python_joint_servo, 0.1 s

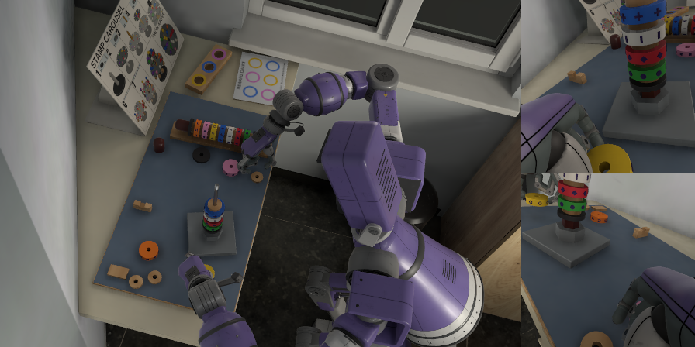R joints 119 87 -83 124 107 -51 3, 432 -226 31, -20 28 -94, 82 57 0, 27, tips 16 18 106, 16 76 108, 6 44 74, -10 40 66. L joints 119 65 -78 116 98 -55 16, 493 134 51, -21 -27 -94, -79 62 0, 31, tips 15 -15 110, 15 -78 110, 7 -43 65, -10 -41 57. Torso joints 244. Base. Camera 390 740 1539, 2 -54 -84, -97 -21 12
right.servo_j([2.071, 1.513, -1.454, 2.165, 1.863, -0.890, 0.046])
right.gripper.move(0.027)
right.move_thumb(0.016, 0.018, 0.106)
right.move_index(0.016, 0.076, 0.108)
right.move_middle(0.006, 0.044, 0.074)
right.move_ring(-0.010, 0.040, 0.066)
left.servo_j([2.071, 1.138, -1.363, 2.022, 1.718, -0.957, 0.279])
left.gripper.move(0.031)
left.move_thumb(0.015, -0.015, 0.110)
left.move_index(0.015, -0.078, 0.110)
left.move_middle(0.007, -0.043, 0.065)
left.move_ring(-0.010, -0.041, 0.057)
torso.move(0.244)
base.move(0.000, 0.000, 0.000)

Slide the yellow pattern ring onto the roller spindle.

right.move_index(0.016, 0.076, 0.107)
left.servo_j([2.184, 1.096, -1.317, 2.048, 1.694, -1.052, 0.487])
left.gripper.move(0.016)
left.move_thumb(0.015, -0.023, 0.109)
left.move_index(0.016, -0.070, 0.109)
left.move_middle(0.007, -0.044, 0.063)
